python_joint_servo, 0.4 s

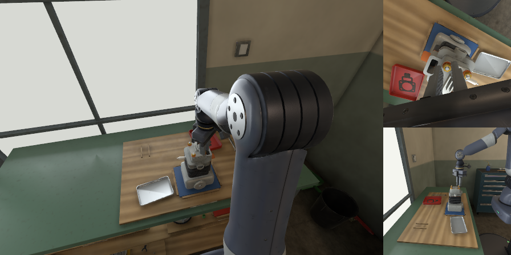R joints 4 23 91 0 66 -47, 468 -28 238, -1 0 -100, -68 73 0, 18. Torso joints 543. Base. Camera 23 133 758, 73 -18 -65, -24 -97 0
arm.servo_j([0.068, 0.401, 1.588, -0.003, 1.158, -0.818])
arm.gripper.move(0.018)
torso.move(0.543)
base.move(0.000, 0.000, 0.000)

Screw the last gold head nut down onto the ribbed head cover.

arm.servo_j([0.067, 0.404, 1.588, -0.003, 1.157, -1.535])
